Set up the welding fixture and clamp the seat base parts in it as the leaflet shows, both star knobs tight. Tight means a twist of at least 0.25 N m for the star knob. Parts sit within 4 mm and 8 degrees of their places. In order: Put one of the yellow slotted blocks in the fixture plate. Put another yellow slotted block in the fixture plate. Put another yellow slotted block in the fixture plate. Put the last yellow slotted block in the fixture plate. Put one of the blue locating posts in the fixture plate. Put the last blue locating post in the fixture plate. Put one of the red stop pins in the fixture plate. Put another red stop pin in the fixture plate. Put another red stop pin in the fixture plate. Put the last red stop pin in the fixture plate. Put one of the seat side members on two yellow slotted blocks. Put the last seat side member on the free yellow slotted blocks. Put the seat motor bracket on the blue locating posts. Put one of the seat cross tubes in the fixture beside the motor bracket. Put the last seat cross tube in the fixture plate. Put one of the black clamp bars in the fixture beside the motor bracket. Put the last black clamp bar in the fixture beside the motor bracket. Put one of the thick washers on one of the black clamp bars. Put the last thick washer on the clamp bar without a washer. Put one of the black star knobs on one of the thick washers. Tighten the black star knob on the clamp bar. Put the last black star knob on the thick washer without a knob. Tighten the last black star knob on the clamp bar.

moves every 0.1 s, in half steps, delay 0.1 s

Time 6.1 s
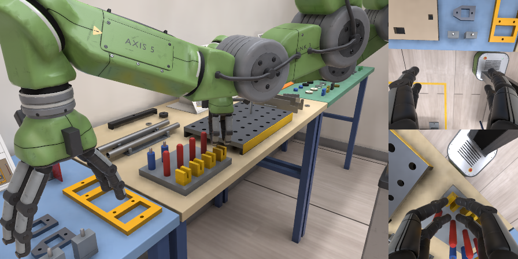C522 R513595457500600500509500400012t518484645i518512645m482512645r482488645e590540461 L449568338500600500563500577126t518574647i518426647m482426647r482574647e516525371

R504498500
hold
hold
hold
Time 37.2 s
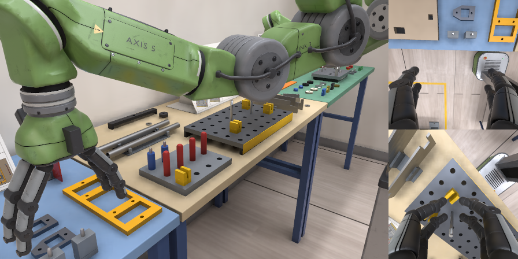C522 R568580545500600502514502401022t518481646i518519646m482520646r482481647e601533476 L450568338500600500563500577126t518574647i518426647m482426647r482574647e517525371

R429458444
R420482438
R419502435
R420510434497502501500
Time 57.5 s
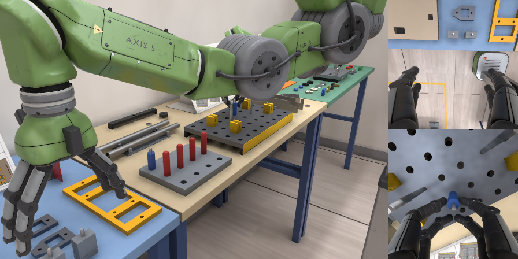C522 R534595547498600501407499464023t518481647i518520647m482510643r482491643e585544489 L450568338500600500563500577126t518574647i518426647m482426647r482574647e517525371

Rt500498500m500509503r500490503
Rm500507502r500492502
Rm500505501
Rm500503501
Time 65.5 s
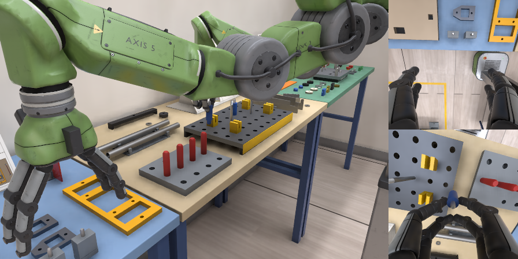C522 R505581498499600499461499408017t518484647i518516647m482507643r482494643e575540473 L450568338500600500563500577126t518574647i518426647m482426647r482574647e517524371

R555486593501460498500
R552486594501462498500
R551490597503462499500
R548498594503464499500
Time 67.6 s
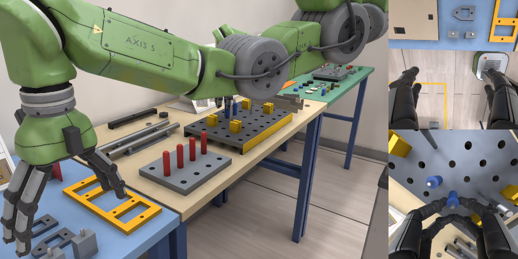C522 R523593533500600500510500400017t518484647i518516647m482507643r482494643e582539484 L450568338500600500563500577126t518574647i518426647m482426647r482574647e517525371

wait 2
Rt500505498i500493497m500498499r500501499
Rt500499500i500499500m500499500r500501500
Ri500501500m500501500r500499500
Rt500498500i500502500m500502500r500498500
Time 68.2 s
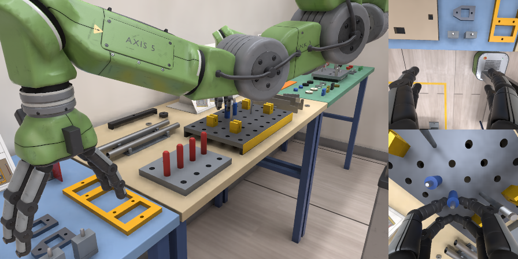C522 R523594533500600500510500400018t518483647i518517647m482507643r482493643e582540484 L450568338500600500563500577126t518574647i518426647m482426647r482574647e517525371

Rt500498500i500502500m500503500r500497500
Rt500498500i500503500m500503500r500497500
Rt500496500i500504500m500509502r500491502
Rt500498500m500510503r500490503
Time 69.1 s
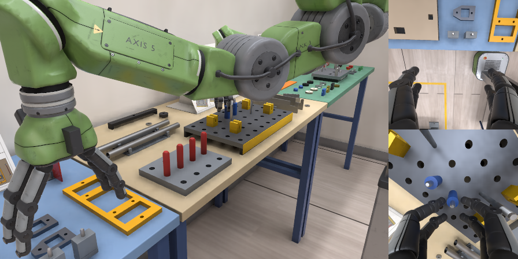C522 R523594533500600500510500400029t518478647i518522647m482520647r482479646e582540484 L450568338500600500563500577126t518574647i518426647m482426647r482574647e517525371

R502470501m500501500
R503454499
R502444496500502500500
R487448479499516497500
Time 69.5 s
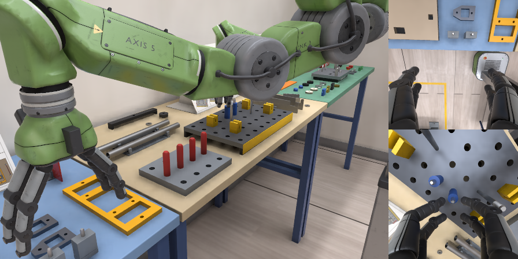C522 R523588533500600501510501400029t518478647i518522647m482521646r482478647e581538484 L450568338500600500563500577126t518574647i518426647m482426647r482574647e517525371

R464464449498534499500
R449482427500548500500
R448496415500556500500
R451504408500560500500
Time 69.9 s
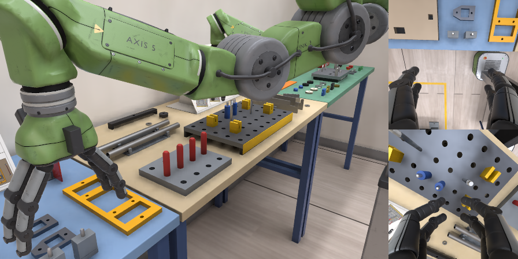C522 R516580523500600501487501401029t518478647i518522647m482521647r482478647e578536481 L450568338500600500563500577126t518574647i518426647m482426647r482574647e517525371

R457506404499560502500
R464506403497560501500
R470506401497560501500
R477506400499560502500
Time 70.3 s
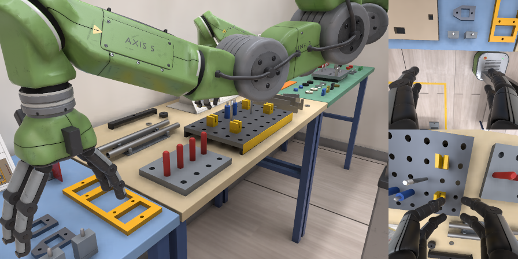C522 R506581502501600501444501417029t518478647i518522647m482521647r482478647e575539475 L450568338500600500563500577126t518574647i518426647m482426647r482574647e517525371

R481504400499558502500
R487504407497554501500
R492506415497548501500
R497514437499536502500
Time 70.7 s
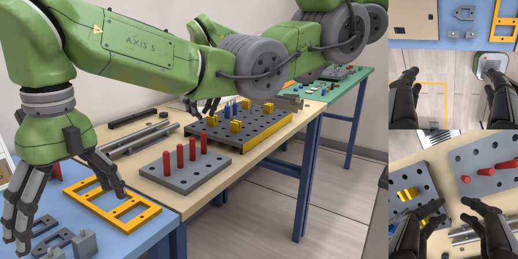C522 R501583481501600501414501448029t518478647i518522647m482521647r482478647e574542468 L450568338500600500563500577126t518574647i518426647m482426647r482574647e517525371

R499522467499520502500
R501522487497508501500
R503516497
hold
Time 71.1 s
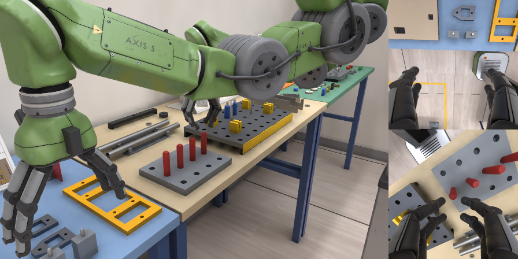C522 R500587471500600500406501465029t518478647i518522647m482521647r482478647e574545465 L450568338500600500563500577126t518574647i518426647m482426647r482574647e517525371

hold
hold
R502510501
R503518503
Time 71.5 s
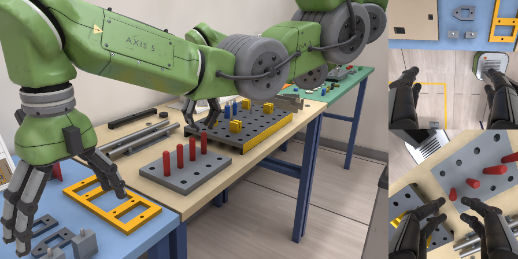C522 R500588471500600500406500465029t518478647i518522647m482521647r482478647e574546465 L450568338500600500563500577126t518574647i518426647m482426647r482574647e517525371

R503522503
R504522502
R504520500
R503516499
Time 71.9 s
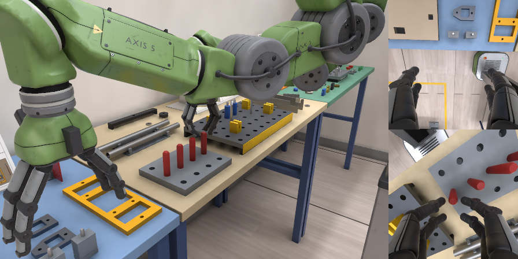C522 R500593472500600500406500465029t518478647i518522647m482521647r482478647e575547465 L450568338500600500563500577126t518574647i518426647m482426647r482574647e517525371

R503510499
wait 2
Rt500504500i500496500m500497500r500503500
Rt500506500i500494500m500495500r500505500
Rt500506500r500505500
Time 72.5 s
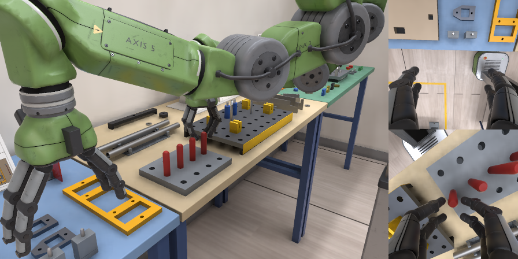C522 R500595471500600500406500465027t518479647i518522647m482521647r482479647e576548465 L450568338500600500563500577126t518574647i518426647m482426647r482574647e517525371

Rt500506500i500494500m500495500r500505500
Rt500502500i500498500m500498500r500502500
Rt500504498i500494497m500495498r500505498
R502500501t500507496i500489495m500491496r500509496
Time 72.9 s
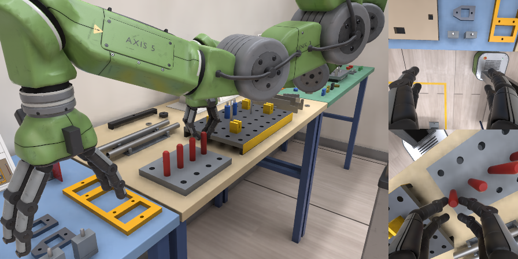C522 R500595471500600500406500465017t518484647i518517647m482516647r482484647e576548465 L450568338500600500563500577126t518574647i518426647m482426647r482574647e517525371

Rt500510496i500486494m500488495r500512495
hold
hold
Rm500497499
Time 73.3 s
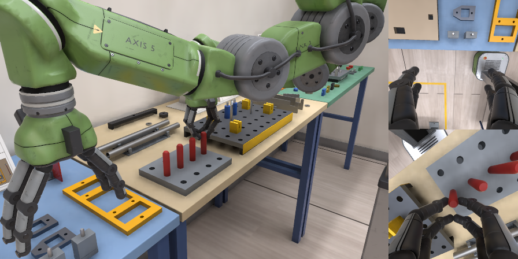C522 R500595472500600500406500465014t518486646i518515646m482506643r482493643e576548465 L450568338500600500563500577126t518574647i518426647m482426647r482574647e517525371

hold
hold
R504486500
R504472500
R502466501
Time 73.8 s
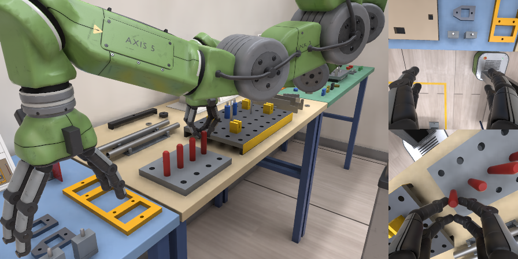C522 R500594472500600500406500465014t518486647i518515646m482507643r482493643e576547465 L450568338500600500563500577126t518574647i518426647m482426647r482574647e517525371

R503466503
R507464518
R511466538
R512474567
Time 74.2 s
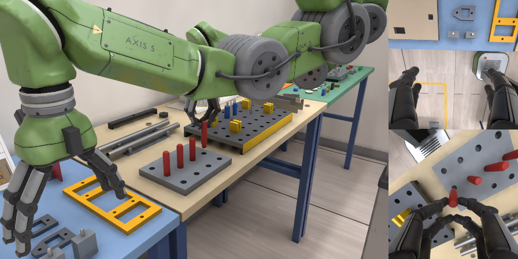C522 R501586474500600500406500465014t518486647i518515646m482507643r482493643e575545465 L450568338500600500563500577126t518574647i518426647m482426647r482574647e517525371

R512482591
R504484603
R494486602
R480486598
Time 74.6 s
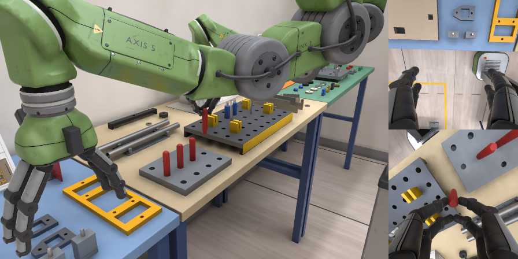C522 R502583494500600499406500465014t518486647i518515646m482507643r482493643e573543471 L450568338500600500563500577126t518574647i518426647m482426647r482574647e517525371

R472486593
R469486580
R469492565
R480506539
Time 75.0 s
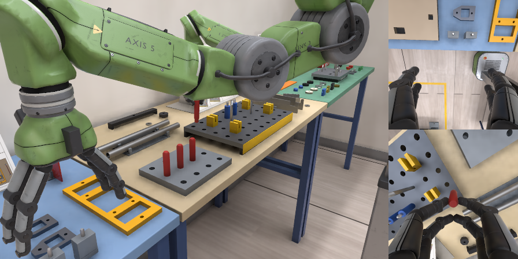C522 R495580513501600499406500465014t518486647i518515646m482507643r482493643e564537481 L450568338500600500563500577126t518574647i518426647m482426647r482574647e517525371

R493518516
R500518504
R502508501
R503502499
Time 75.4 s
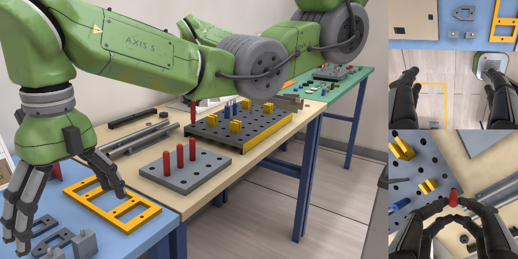C522 R492584517500600500406500465014t518486647i518515646m482507643r482493643e561535484 L450568338500600500563500577126t518574647i518426647m482426647r482574647e517525371

hold
hold
hold
R503506499
R503512497501500498500
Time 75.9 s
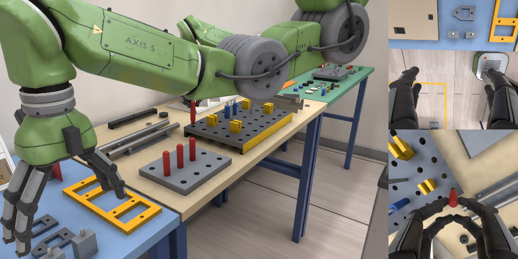C522 R492584517500600500406500465014t518486647i518515646m482507643r482493643e561536484 L450568338500600500563500577126t518574647i518426647m482426647r482574647e517525371

R503516497
R503518499
R503520499
R502516501
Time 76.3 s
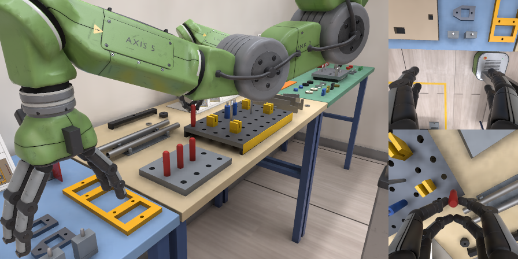C522 R492588517501600500406501465014t518486647i518515646m482507643r482493643e561536484 L450568338500600500563500577126t518574647i518426647m482426647r482574647e517525371

R503508499
hold
hold
hold
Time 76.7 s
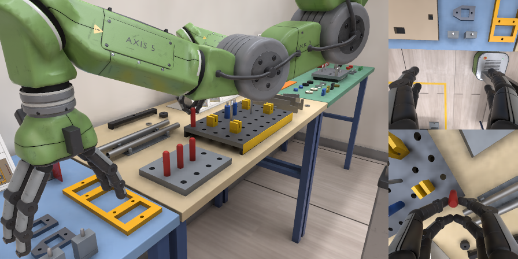C522 R492590517501600500406501465014t518486647i518515646m482507643r482493643e561537484 L450568338500600500563500577126t518574647i518426647m482426647r482574647e517525371

R504502502t500507497i500490497m500498499r500502499
Rt500502499i500497499m500499500r500501500
Rt500499500i500501500m500501500r500499500
R503500499t500499500r500499500
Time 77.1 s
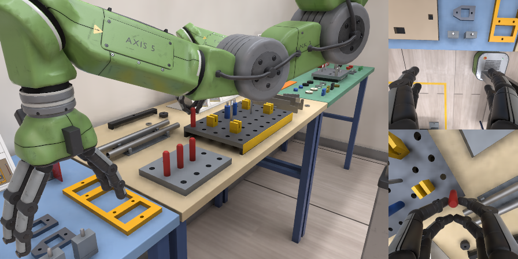C522 R492591517501600500406501465014t518485646i518516646m482507643r482493643e561537484 L450568338500600500563500577126t518574647i518426647m482426647r482574647e517525371

Rt500498500i500502500m500502500r500498500
Rt500498500i500502500m500503500r500497500
Rt500494500i500506500m500508501r500492501
Rt500495500i500504500m500510502r500490502
Rm500510503r500491503
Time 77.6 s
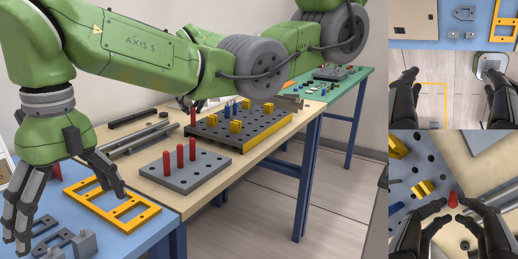C522 R492591517501600500406501465024t518480647i518520646m482512643r482488644e561537484 L450568338500600500563500577126t518574647i518426647m482426647r482574647e517525371

Rr500493502
Rm500504501
Rm500503501r500497501
R504494502
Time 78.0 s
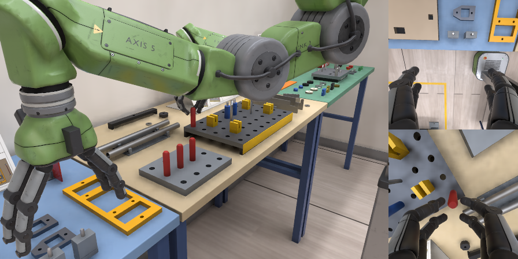C522 R492591517501600500406501465028t518478647i518522646m482520646r482480646e561537484 L450568338500600500563500577126t518574647i518426647m482426647r482574647e517525371

R504480500
R503464497
R508458482
R515464461
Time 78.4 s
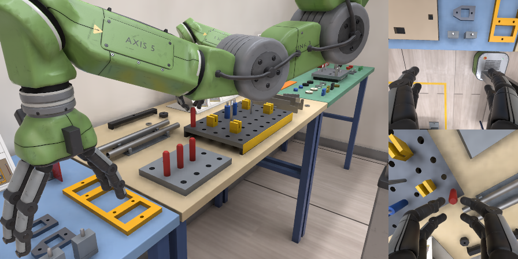C522 R492585516501600500406501465028t518478647i518522646m482522647r482478647e561536484 L450568338500600500563500577126t518574647i518426647m482426647r482574647e517525371

R521480433
R522494411
R517502403
R512506400
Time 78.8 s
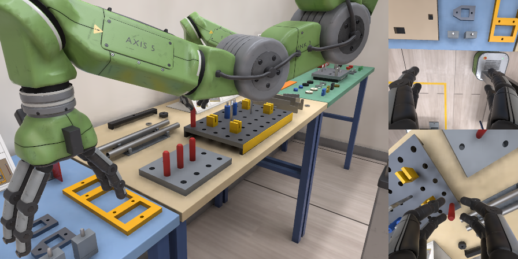C522 R496582500500600501406501465028t518478647i518522646m482522647r482478647e566539477 L450568338500600500563500577126t518574647i518426647m482426647r482574647e517525371

R506506399
R496504402497500501500
R489504403
R484502408
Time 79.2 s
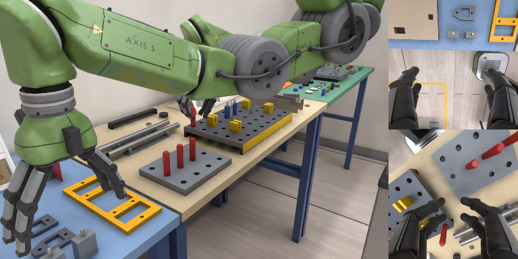C522 R496583478500600500406500465028t518478647i518522646m482522647r482478647e569542468 L450568338500600500563500577126t518574647i518426647m482426647r482574647e517525371

R481504419
R482506433
R488516458499500502500
R495522482
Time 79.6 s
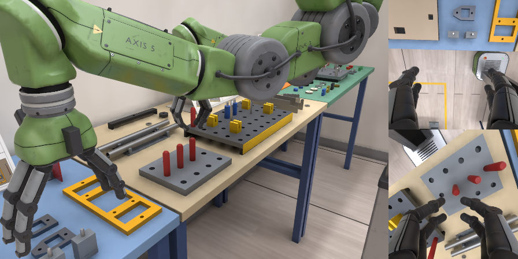C522 R492585462500600500406501465028t518478647i518522646m482522647r482478647e566542462 L450568338500600500563500577126t518574647i518426647m482426647r482574647e517525371

R502518496
R504510502
R504504502
hold
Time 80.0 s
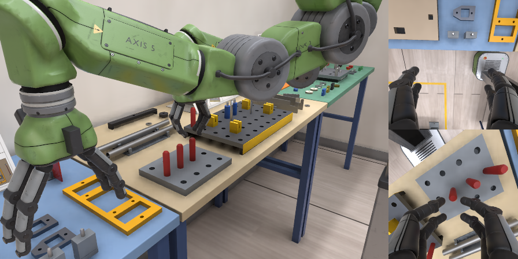C522 R491588460500600500406500465028t518478647i518522646m482522647r482478647e567544461 L450568338500600500563500577126t518574647i518426647m482426647r482574647e517525371

hold
R502508501
R504516502
R504520502
R504520502
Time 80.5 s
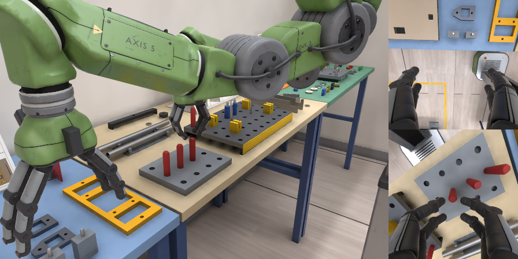C522 R491590460500600500406500465028t518478647i518522646m482522647r482478647e567544461 L450568338500600500563500577126t518574647i518426647m482426647r482574647e517525371

R504518502
R502514501
R503508499
hold
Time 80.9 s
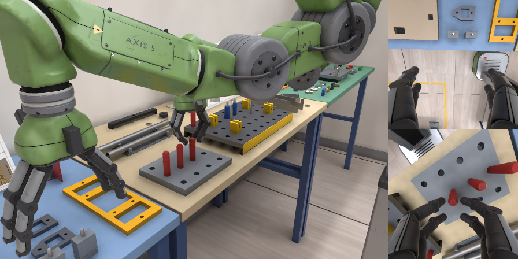C522 R491595461500600500406500465028t518478647i518522646m482522647r482478647e568545461 L450568338500600500563500577126t518574647i518426647m482426647r482574647e517525371

hold
hold
Rt500505500i500496500m500495500r500505500
hold
Rt500505500i500496500m500495500r500505500
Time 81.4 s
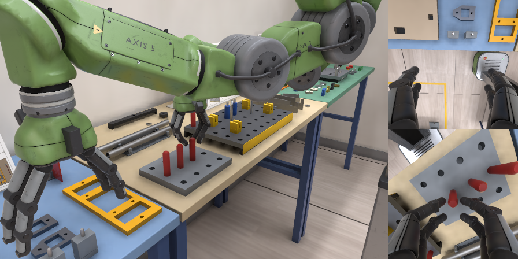C522 R491595461500600500406500465024t518480647i518520646m482520647r482480647e568545461 L450568338500600500563500577126t518574647i518426647m482426647r482574647e517525371

Rt500505500i500496500m500495500r500505500
Rt500504500i500496500m500495500r500504500
Rt500501500i500498500m500499500r500501500
Rt500503498i500495498m500496498r500504498
